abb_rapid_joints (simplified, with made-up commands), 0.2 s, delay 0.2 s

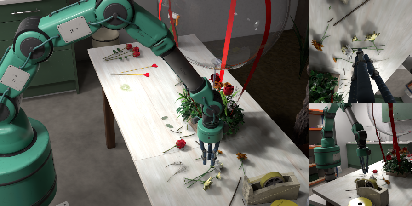R joints 27 34 26 84 4 33 13, 722 -334 87, 7 1 -100, -68 -73 -5, 22. Torso joints 147. Camera -157 -1316 1279, 43 70 -57, 85 -52 1
MoveAbsJ [26.6,33.8,25.5,84.4,3.8,33.0,13.5], v10, fine, tool0;
g_MoveTo 21.7;
Set_torso [147.0];

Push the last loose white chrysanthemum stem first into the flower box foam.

MoveAbsJ [28.4,41.1,22.8,77.3,11.8,46.2,3.6], v150, fine, tool0;
